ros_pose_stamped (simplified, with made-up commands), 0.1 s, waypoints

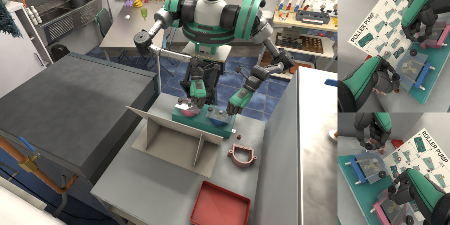R 418 108 127, 0 -1 -100, 87 50 0, 10, tips 15 30 125, 15 66 125, 6 44 69, -10 41 61, -22 40 55. L 418 275 140, 1 1 -100, -88 48 0, 11, tips 15 -28 124, 16 -64 125, 7 -44 69, -10 -41 61, -22 -40 55. Base. Camera 1126 275 834, -61 -30 -73, -42 91 -2
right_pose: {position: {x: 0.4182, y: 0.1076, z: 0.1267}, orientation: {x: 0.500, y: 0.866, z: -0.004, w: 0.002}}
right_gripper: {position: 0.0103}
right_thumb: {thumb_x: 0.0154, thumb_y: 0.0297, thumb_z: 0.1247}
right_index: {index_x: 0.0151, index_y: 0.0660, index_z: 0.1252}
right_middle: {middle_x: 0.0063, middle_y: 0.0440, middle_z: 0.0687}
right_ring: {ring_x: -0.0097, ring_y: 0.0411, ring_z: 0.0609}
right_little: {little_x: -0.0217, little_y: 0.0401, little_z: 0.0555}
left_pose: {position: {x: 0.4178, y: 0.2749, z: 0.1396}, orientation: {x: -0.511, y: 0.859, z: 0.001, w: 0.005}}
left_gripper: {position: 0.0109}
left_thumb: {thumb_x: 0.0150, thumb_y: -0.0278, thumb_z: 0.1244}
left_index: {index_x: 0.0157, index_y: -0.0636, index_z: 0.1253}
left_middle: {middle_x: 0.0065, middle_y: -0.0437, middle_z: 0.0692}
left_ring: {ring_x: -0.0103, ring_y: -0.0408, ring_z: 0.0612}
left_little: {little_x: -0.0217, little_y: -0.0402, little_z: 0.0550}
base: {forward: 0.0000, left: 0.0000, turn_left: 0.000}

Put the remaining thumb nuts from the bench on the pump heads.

right_pose: {position: {x: 0.4188, y: 0.1074, z: 0.1260}, orientation: {x: 0.502, y: 0.865, z: -0.004, w: 0.002}}
right_gripper: {position: 0.0000}
right_thumb: {thumb_x: 0.0169, thumb_y: 0.0348, thumb_z: 0.1237}
right_index: {index_x: 0.0153, index_y: 0.0620, index_z: 0.1244}
right_middle: {middle_x: 0.0062, middle_y: 0.0439, middle_z: 0.0691}
right_ring: {ring_x: -0.0097, ring_y: 0.0409, ring_z: 0.0611}
right_little: {little_x: -0.0215, little_y: 0.0401, little_z: 0.0554}
left_pose: {position: {x: 0.4178, y: 0.2752, z: 0.1391}, orientation: {x: -0.512, y: 0.859, z: -0.002, w: 0.003}}
left_gripper: {position: 0.0000}
left_thumb: {thumb_x: 0.0157, thumb_y: -0.0320, thumb_z: 0.1237}
left_index: {index_x: 0.0162, index_y: -0.0591, index_z: 0.1241}
left_middle: {middle_x: 0.0064, middle_y: -0.0436, middle_z: 0.0699}
left_ring: {ring_x: -0.0099, ring_y: -0.0404, ring_z: 0.0618}
left_little: {little_x: -0.0214, little_y: -0.0398, little_z: 0.0553}
base: {forward: 0.0001, left: 0.0001, turn_left: 0.001}
